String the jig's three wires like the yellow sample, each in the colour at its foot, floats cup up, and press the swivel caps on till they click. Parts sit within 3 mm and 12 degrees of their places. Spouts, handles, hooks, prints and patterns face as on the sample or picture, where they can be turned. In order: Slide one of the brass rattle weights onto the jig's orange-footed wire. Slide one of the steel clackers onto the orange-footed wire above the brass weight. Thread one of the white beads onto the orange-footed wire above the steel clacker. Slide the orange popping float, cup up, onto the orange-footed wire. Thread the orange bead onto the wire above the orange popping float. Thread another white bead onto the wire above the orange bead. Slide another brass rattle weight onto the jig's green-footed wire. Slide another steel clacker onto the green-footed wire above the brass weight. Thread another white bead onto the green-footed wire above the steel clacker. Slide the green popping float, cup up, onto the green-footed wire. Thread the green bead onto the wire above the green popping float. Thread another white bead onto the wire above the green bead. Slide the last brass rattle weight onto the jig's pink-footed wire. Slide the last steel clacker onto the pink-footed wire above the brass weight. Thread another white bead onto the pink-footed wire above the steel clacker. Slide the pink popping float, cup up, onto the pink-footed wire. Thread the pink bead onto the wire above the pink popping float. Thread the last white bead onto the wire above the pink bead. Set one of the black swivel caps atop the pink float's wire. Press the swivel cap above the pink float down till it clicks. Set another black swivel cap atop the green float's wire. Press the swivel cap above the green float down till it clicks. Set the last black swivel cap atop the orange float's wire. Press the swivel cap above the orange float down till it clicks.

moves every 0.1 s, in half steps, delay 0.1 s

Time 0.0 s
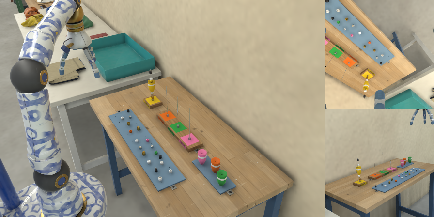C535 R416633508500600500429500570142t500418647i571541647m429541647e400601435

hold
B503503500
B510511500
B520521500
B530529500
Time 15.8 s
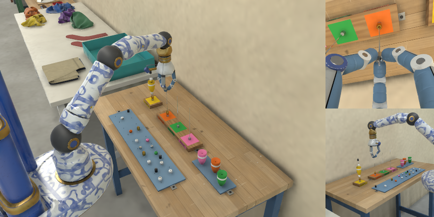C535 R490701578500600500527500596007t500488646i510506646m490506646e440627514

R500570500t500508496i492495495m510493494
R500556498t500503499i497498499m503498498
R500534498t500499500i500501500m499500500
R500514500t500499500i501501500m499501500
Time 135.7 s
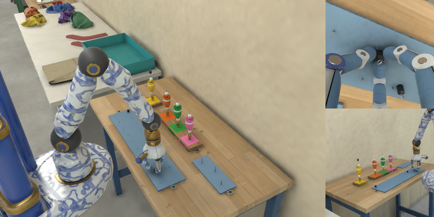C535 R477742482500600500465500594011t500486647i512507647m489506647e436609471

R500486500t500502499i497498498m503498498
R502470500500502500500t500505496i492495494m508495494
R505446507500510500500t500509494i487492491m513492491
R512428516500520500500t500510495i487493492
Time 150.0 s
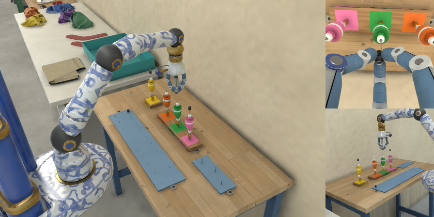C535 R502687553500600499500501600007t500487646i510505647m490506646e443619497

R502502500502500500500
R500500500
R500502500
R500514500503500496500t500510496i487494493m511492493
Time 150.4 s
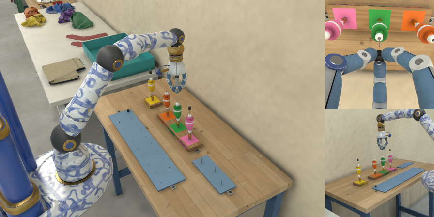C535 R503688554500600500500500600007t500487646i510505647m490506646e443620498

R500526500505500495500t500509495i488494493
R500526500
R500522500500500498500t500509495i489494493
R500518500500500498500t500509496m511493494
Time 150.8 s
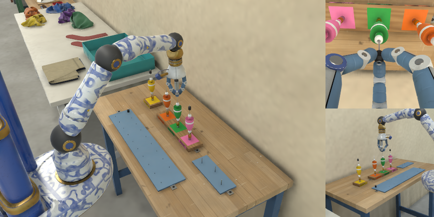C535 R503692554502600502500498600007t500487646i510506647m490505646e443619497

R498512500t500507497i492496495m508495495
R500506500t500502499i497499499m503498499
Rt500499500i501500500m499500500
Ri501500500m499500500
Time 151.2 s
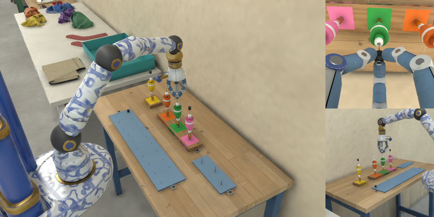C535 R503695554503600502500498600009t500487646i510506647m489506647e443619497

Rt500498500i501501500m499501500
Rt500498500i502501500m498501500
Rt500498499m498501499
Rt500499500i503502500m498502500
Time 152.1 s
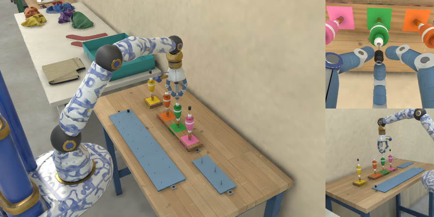C535 R503695554503600502500498600018t500483646i515509647m485508647e443619497

R500522500497500504500t500487500i511506500m489506500
R500524500497500504500t500492500
R500526500i504502500
R500528498
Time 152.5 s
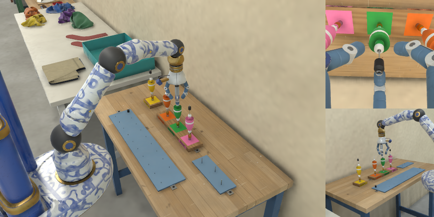C535 R503700554500600500500500600046t500468646i527515647m473515647e445621498

R500530498
R500530500
R500532500
R500534500
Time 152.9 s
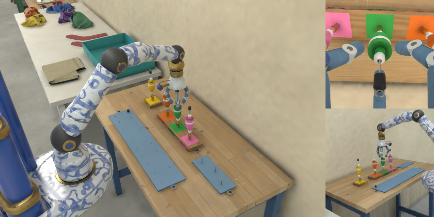C535 R503707553500600500500500600047t500468646i528516647m473516647e447622498

R500534500
R500532500
R498526500
R498520500
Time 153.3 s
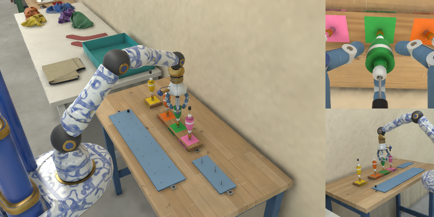C535 R503714553500600500500500600047t500468646i528516647m473516647e448624499

R500518500
R500520500
R500526500
R500528500
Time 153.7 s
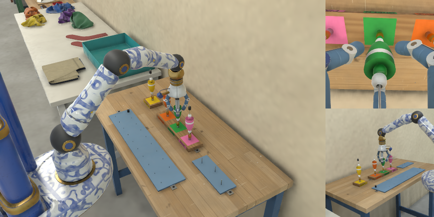C535 R503716553501600500500500600047t500468646i528516647m473516647e449625500

R500530500
R502528500
R502516500
R502502500
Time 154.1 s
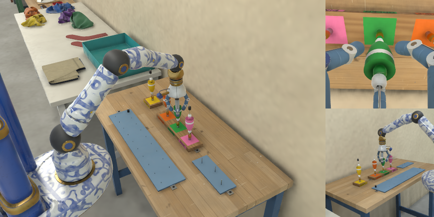C535 R503716553501600501500499600047t500468646i528516647m473516647e449624499

R500484500
R500464500
R500450500
R500446500t500503500i497498500m503499500
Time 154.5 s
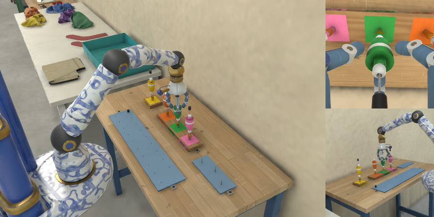C535 R503711553500600500500500600047t500468646i528516647m473516647e448624499

R500452500t500508500i492496500m508496500
R500460500t500512500i489494500m511494500
R498468500t500506500i495497500m505497500
R500474500t500504499i494496498m506496498
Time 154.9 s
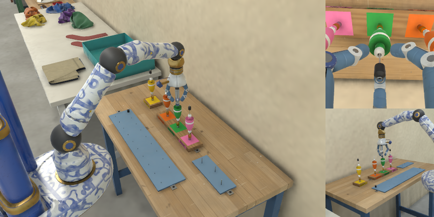C535 R503702553500600500500500600029t500477647i520512647m480512647e446622498

R500482500t500502500i497499500m502498500
R500486500t500501500i498499499m502499499
R500488500t500504499i495497498m505497498
R500492500t500504500i497498500m504498500
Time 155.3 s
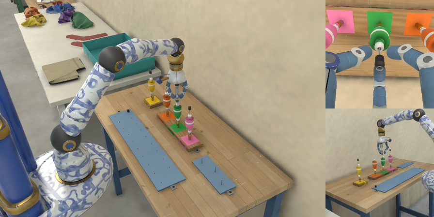C535 R503698553500600500500500600023t500480646i516510646m483509646e445621498

R500494500
Rt500503501i498499501m502499501
R500496500t500504501i497498501m503498501
Rt500504500i496498500m504498500
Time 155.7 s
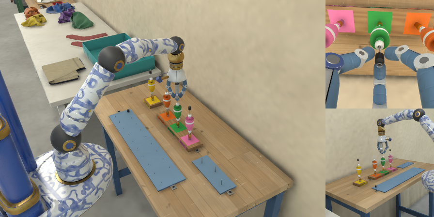C535 R503696553500600500500500600014t500484647i513508646m487507646e445621498

Rt500505500i496498500m504498500
Ri495497500m501500500
Rt500503499i496498498m504498498
Rt500506496i492495495m509495495
R500500500i493496495
R500498500t500504498i495497497m506496497
R500496500t500503499i496498498m505497498
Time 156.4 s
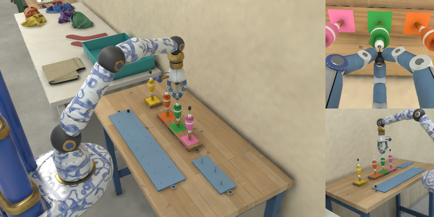C535 R503696554500600500500500600008t500488646i510506647m489506647e445621498

R498492500m504497498
R498488500
Ri496498498m505497497
Ri497498498
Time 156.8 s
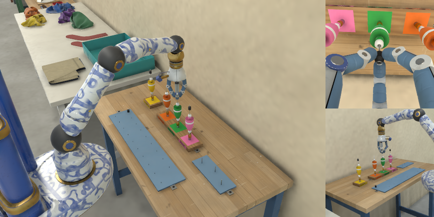C535 R503695554500600500500500600009t500487647i511506647m489506647e445620498

Rt500503498m504498497
hold
Rt500502499i498499499m503498499
R500496500t500501500i499500500m501499500
R500490500t500499500i501500500m500500501
R500478498t500499500i501501500m499501500
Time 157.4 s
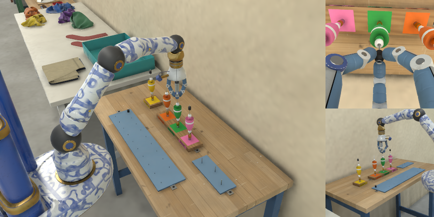C535 R503695554500600500500500600011t500486647i511506647m488506647e444620498

R496466499t500498500i502501500m498501500
R475462505500498500500t500495500i505503500m495503499
R450464513500496500500t500493500i507504500m494504500
R428490525500494500500i505503500m495503500
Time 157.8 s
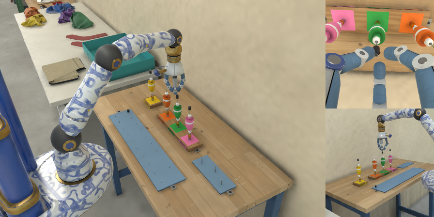C535 R501688554500600500500500600015t500484647i513507647m486508647e442619497

R417522535500494500500m497502500
R417544545500490502500
R423554548500488502500
R427560549500486500500t500501500
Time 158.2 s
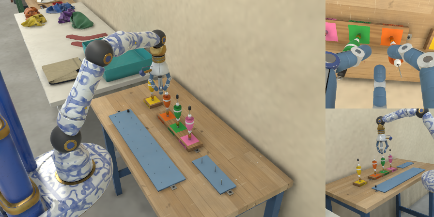C535 R482693563500600500493500600026t500478647i518510647m482511647e435614498

R429560551500486500500
R428560553500484500500
R429560551500484500500
R429560549500486502500
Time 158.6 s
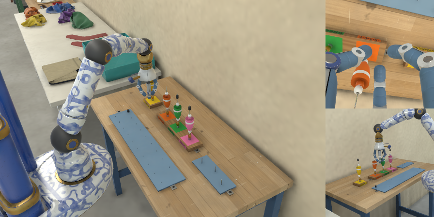C535 R466706574501600499481501598026t500479647i518510647m481511647e433616504

R429560551502486500500
R429562551502486500500
R427560551502486500500
R429560551500488500500
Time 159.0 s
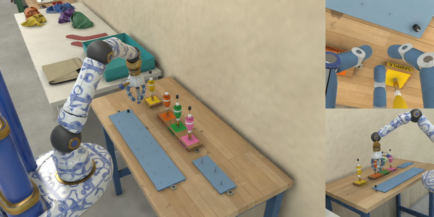C535 R452718584500600500472500596026t500479647i518510647m481511647e431621513

R433558550500492500500
R446546539502494500500
R462530525
R480514512
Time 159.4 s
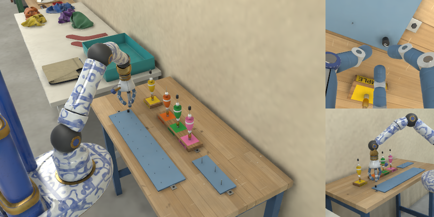C535 R437731595500600500465500594026t500479647i518510647m481511647e428628524

hold
hold
hold
hold
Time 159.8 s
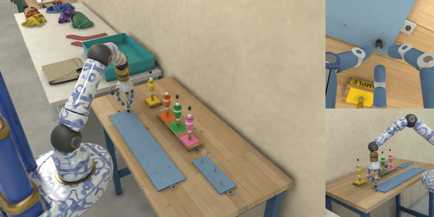C535 R436732596500600500465500594026t500479647i518510647m481511647e428629526

R500518498
R500536498
R500540500
R500536500t500504500i497498500m503498500e513520510
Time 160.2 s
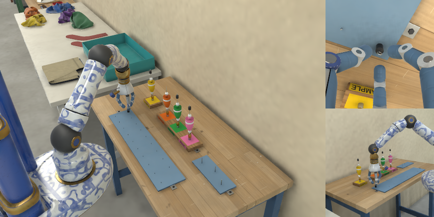C535 R436737596500600500465500594026t500479647i518510647m481511647e428630527

R500522500t500506500i495497500m505497500e511514506
R502512500t500506500m505497500e503506504
Rt500506499i495497499m505497499
Rt500506499i495497499m505497499
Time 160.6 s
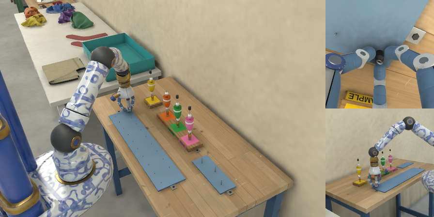C535 R436742596500600500465500594015t500485647i514508647m486508647e430633528

Rt500506500i495497500m505497500
Rt500501499i499499499m501499499
R500498498t500504497i494496496m506496496
R500486498t500508495i489494493m512493493
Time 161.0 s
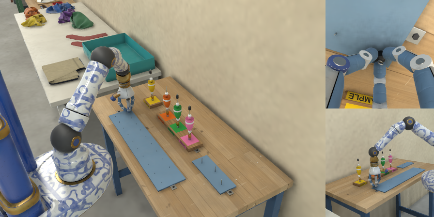C535 R436742596500600500465500594010t500488647i512507647m488507647e430633528

R500470500t500510495i487493492m514493492
R506448497t500510495
R519430494
R536420489
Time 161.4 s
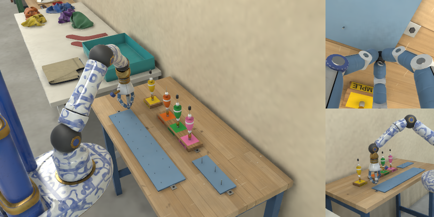C535 R437733595500600500465500594007t500489646i510506646m489506646e429630526

R551420483
R563424478
R570430477498498500500
R569432479
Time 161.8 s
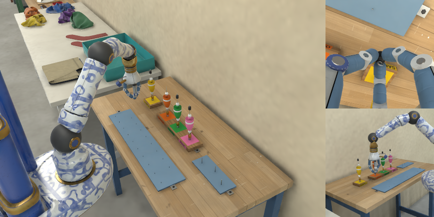C535 R449716591500600500465500594007t500489646i510506646m489506646e431624518

R569432479
R570430477500500500500
R570432477
R572436475
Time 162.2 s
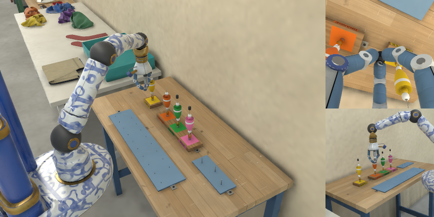C535 R464701586500600500464500593007t500489646i510506646m489506646e434622513

R576442476
R582452475
R584464473
R572480477
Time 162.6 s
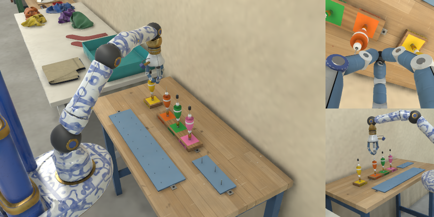C535 R481689581500600500465500593007t500489646i510506646m489506646e439624510

R550494485
R525500491
Ri488494493m513492492
hold
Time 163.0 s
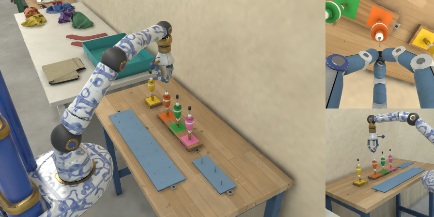C535 R490688578500600500465500594007t500489646i510506646m489506646e444627511

hold
R500514500
R500526498t500508496i489495494m512493493
R500528498
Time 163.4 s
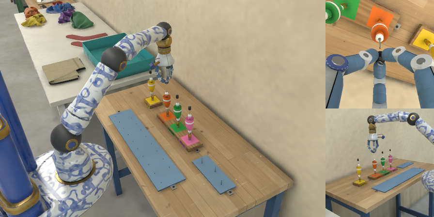C535 R490690578500600500465500593007t500489646i510506646m489506646e444627511

R500522500i490495495m511493494
R500516500m511494494
R500512500t500506497i493496496m508495495
R500508500t500502499i497499499m503498499
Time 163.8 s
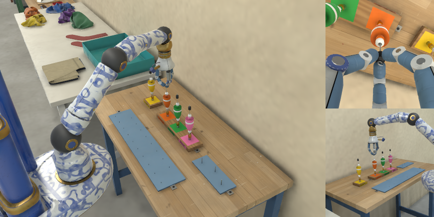C535 R490694578500600500465500594008t500489646i510506646m489506646e444627510

Rt500499500i500501500m499500500
Rt500499500i501501500m499501500
Rt500498500i501501500m498501500
Rt500498500i502501500
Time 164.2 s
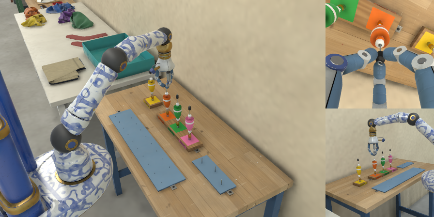C535 R490695578500600500465500594011t500488646i512507646m487507647e444627510

Rt500498500m498501500
Rm499500500
Rt500497500i502501500m499501500
R498508500t500491500i506504500m494504500
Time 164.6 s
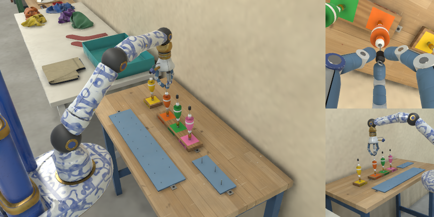C535 R490695578500600500465500594015t500485646i513508646m486508646e444628510

R498518500t500486500i511506500m489507500
R500522500t500486500i512507500m488507500
R500524500i509505500
R500526500
